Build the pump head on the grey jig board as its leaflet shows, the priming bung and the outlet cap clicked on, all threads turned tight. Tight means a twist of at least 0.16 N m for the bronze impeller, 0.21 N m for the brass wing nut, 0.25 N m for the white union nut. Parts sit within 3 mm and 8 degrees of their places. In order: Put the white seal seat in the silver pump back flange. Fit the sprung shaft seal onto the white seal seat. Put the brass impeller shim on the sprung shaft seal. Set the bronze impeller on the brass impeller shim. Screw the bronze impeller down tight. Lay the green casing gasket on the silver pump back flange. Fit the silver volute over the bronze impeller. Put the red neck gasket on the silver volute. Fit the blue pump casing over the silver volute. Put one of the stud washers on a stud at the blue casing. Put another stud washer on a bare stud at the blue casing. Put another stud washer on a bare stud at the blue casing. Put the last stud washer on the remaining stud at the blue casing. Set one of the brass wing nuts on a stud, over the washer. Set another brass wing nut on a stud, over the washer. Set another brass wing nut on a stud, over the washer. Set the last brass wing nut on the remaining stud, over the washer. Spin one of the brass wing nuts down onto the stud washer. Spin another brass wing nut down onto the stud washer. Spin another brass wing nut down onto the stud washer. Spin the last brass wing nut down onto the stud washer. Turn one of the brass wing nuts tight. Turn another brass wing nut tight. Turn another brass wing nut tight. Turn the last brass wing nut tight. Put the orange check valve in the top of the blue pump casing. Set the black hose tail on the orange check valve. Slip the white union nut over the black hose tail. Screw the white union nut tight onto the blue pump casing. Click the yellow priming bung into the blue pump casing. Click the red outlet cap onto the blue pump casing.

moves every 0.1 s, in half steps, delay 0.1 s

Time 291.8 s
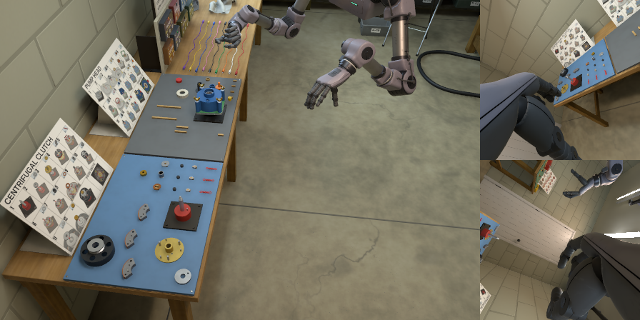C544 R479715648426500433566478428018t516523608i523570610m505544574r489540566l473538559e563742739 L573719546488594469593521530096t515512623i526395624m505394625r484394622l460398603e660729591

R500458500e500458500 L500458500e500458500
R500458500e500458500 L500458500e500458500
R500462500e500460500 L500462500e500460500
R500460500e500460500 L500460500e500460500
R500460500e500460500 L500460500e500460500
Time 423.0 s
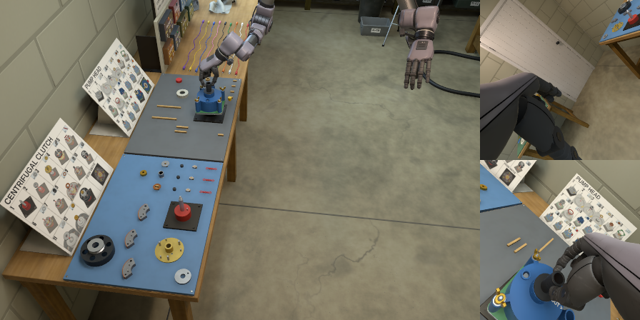C544 R464760640497600499400497496009t514531624i522564625m505545562r488543556l472540551e526725714 L651700554511594469552521583096t515512623i526395624m505394625r484394622l460398603e689708646

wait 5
Rt504513497i499486496
Rt502506499i500494499
Rt500500499i500501500
Rt500500499
Rt500499500
Ri500501500
Rt500498500i500502500
Rt500497500i500503500
Rm500500501r500500501
Rt500496500m500499505r500498505l500499504
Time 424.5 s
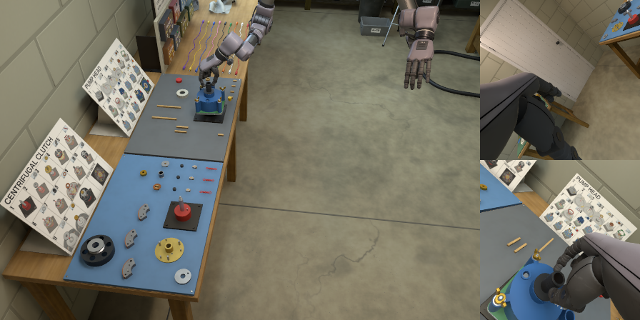C544 R464760640497600499400497496015t514526624i522569625m505545562r488543556l472540551e526725714 L651700554511594469552521583096t515512623i526395624m505394625r484394622l460398603e689708646

Rt501497500m500498507r500497506
Ri500501500m500498508r500498507l500499505
Rt501499501m500500506r500500505l500499504
R500498500t500499501m500500504r500500504l500499504
R500494500
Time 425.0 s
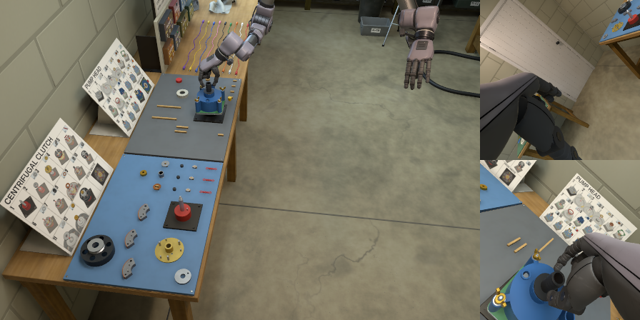C544 R464760640497600499400497496018t515523624i523570625m505543572r489540564l473539557e526725714 L651700554511594469552521583096t515512623i526395624m505394625r484394622l460398603e689708646

R500480500m500500501
R500466500m500500501
R500464500
R500466500
R500478500
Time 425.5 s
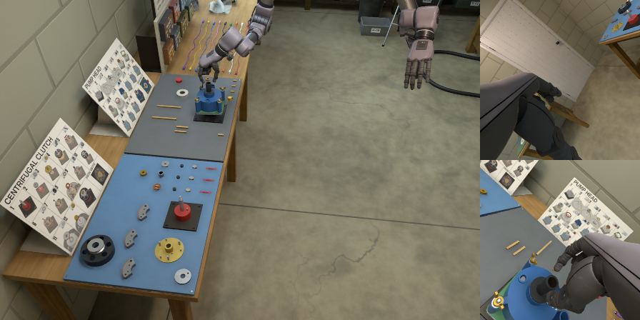C544 R464754640497600498400497496019t515522625i523570625m505543574r489540566l473538559e525724714 L651700554511594469552521583096t515512623i526395624m505394625r484394622l460398603e689708646

hold
hold
hold
Rt500498500i500503501m500500502
Rt500490502i501513503m500502516
Rt500477501i502523502m500514536
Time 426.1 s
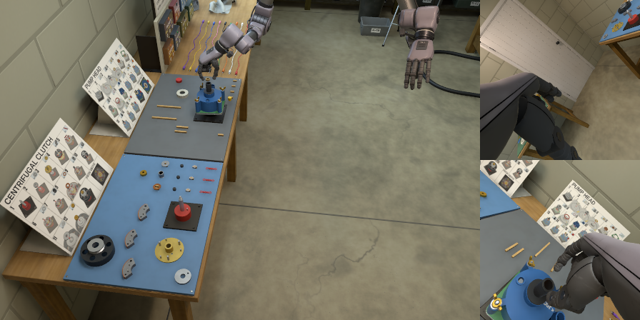C544 R464751640497600499400497496021t515521625i523572626m505543576r489540566l473538559e524724713 L651700554511594469552521583096t515512623i526395624m505394625r484394622l460398603e689708646

Rt500471498i502525499m500545545
Rt500477496i502521496m500558531
Rt500487497m500540513
Rm500522501
Rm500509500
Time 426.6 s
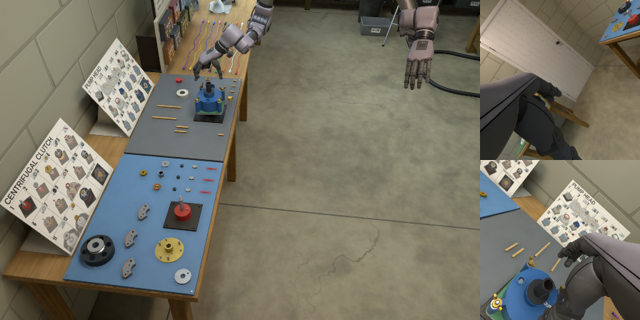C544 R464751640497600499400497496096t515490623i526604625m505598626r489540566l473538559e524724713 L651700554511594469552521583096t515512623i526395624m505394625r484394622l460398603e689708646

hold
hold
hold
hold
R489506510500502500500t500507501i499494501m500498499
R478514523500504500500t500510501i499491501m500495499
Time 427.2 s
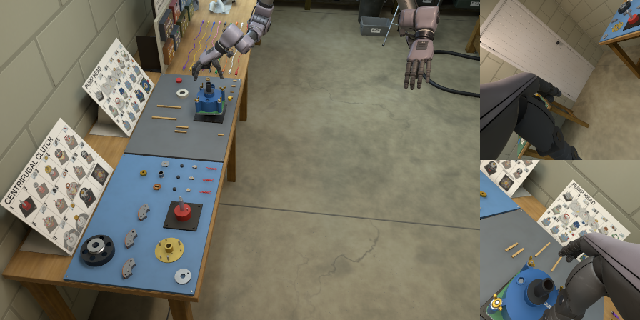C544 R464751640497600499400497496096t515488623i526605624m505606626r489540566l473538559e524724713 L651700554511594469552521583096t515512623i526395624m505394625r484394622l460398603e689708646

R462526542500506500500t500509501i499489501m500492500
R451536555500508498500t500507500i499494500m500490500
R440542563500508498500t500507500i500495500m500489500
R435544568500508498500i500496500m500495500
R437542568500508500500i500499500m500499500
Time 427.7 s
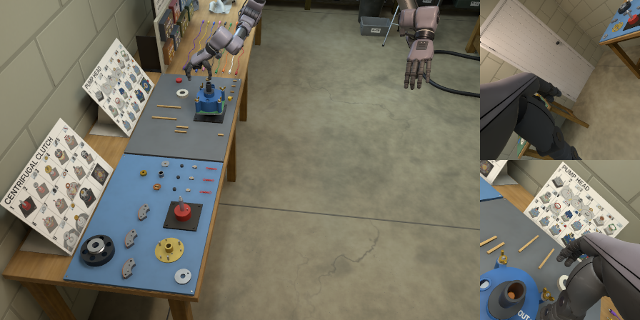C544 R451760653498600499400498502074t515502624i525592625m505592625r489540566l473538559e513720726 L651700554511594469552521582096t515512623i526395624m505394625r484394622l460398603e689708646

R437544568500510500500i500498500m500498500
R437542567500510498500i500499500
R437544568500508498500
R440544563500508500500
R449548555500508500500
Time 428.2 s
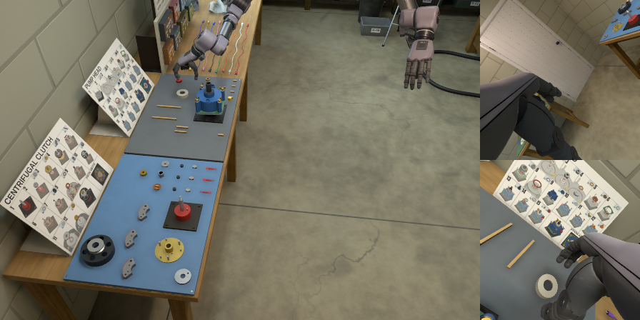C544 R434772672500600500401500511071t515504624i524590625m505590625r489540566l473538559e500710740 L651700554511594469552521582096t515512623i526395624m505394625r484394622l460398603e689708646

R465550539500506500500
R482548522
R494540509
R498526500
R500514498
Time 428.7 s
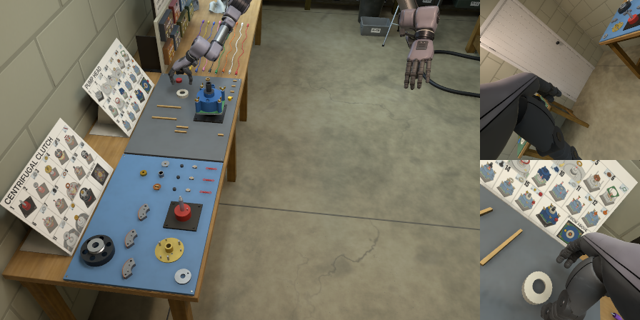C544 R427784679500600500401500514071t515504624i524590625m505590625r489540566l473538559e499710739 L651700554511594469552521583096t515512623i526395624m505394625r484394622l460398603e689708646

hold
hold
hold
R499516496
R498534491
R499550487
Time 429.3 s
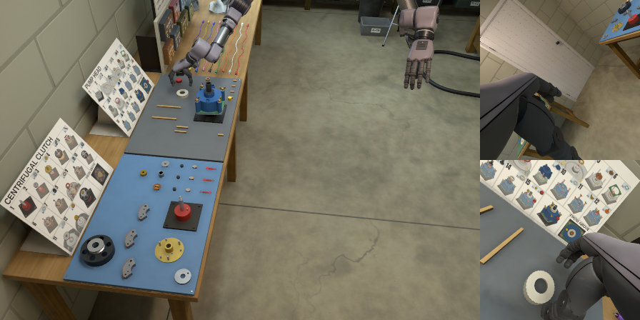C544 R427787679500600500401500514071t515504624i524590625m505590625r489540566l473538559e500712737 L651700554511594469552521583096t515512623i526395624m505394625r484394622l460398603e689708646

R499554489
R500542494
R500522498
R500508502
R500502500
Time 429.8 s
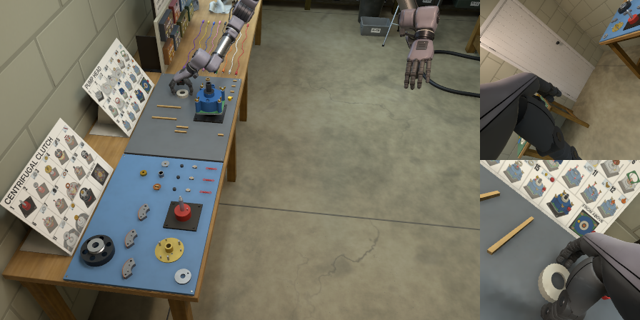C544 R427798677500600500401500514071t515504624i524590625m505590625r489540566l473538559e504716727 L651700554511594469552521583096t515512623i526395624m505394625r484394622l460398603e689708646

hold
hold
Rt500503500i500498500m500498500
Rt500506500i500495500m500495500
Rt500506500m500495500
Rt500506500i500495500m500495500
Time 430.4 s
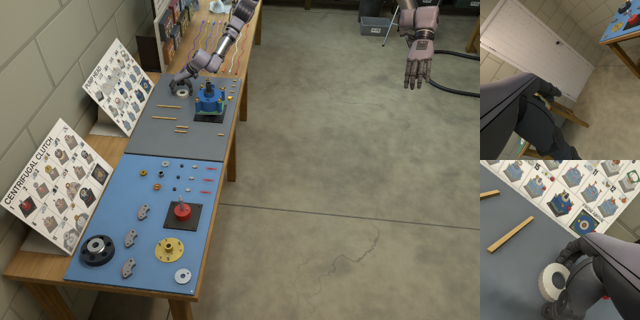C544 R427798677500600500401500514066t515507624i524587625m505588625r489540566l473538559e504716727 L651700554511594469552521583096t515512623i526395624m505394625r484394622l460398603e689708646

Rt500505500i500495500m500495500
Rt500505500i500495500m500495500
Rt500500501i500499500m500495500
Rt500505500i500498500m500499500
Rt501514499i500494500m500496499r500501498l500500498
Rt502523496i499490499m500492498r500500497
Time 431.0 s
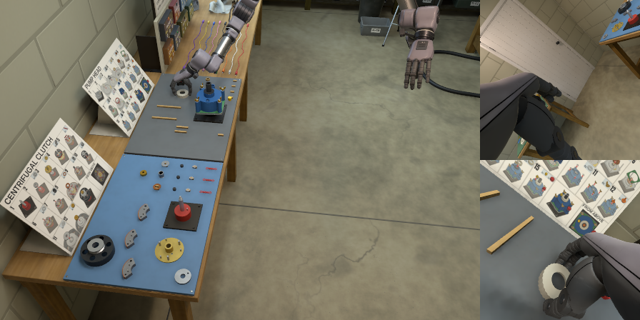C544 R427798677500600500401500514055t515512624i524582625m505582625r489540566l473538559e504716727 L651700554511594469552521583096t515512623i526395624m505394625r484394622l460398603e689708646

Rt502522496i499489499m500490498r500500497l500500497
Rt502522496i499487498m500488498r500500497
Rr500500497l500500498
Rr500500497l500500498
Rt502523496i499489499m500489498r500501497l500500498
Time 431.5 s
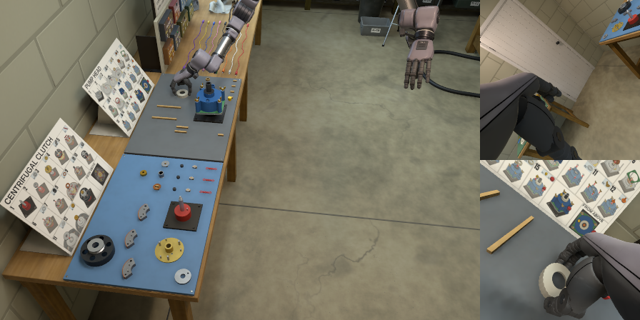C544 R427798677500600500401500514052t515514624i524581625m505581625r489540561l473538555e504716727 L651700554511594469552521583096t515512623i526395624m505394625r484394622l460398603e689708646

hold
R500496500r500501497l500501498
R500488500
R500470500
R500450500i499488499r500501499l500501498
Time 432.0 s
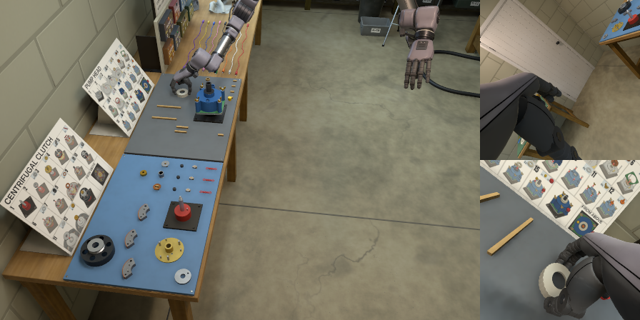C544 R427796677500600500401500514052t515514624i524581625m505581625r488542556l473539553e504716728 L651700554511594469552521583096t515512623i526395624m505394625r484394622l460398603e689708646

R508430492500490500500
R520416478500478500500
R539422460500464498500
R553428446500450498500
R561434439500444500500
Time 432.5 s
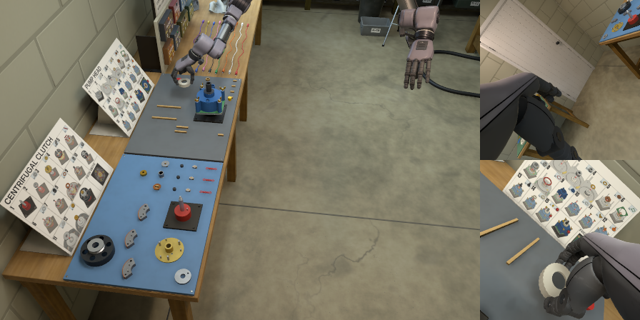C544 R433777670500600500400500494052t515514624i524581625m505581625r488543556l472540551e500710740 L651700554511594469552521583096t515512623i526395624m505394625r484394622l460398603e689708646

R564432436500440500500
R564434434500438498500
R563434433500438498500
R565434432500438498500
R564434434498438500500
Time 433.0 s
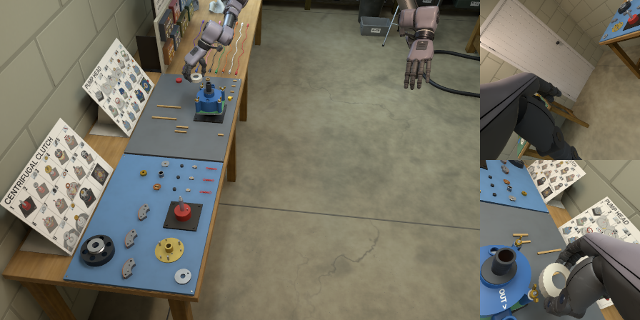C544 R450759653500600500419500442052t515514624i524581625m505581625r488543556l472540551e497707745 L651700554511594469552521583096t515512623i526395624m505394625r484394622l460398603e689708646

R559444439498442500500
R548460448500450498500
R537488460500464498500
R521518476498480500500
R508530492498492500500
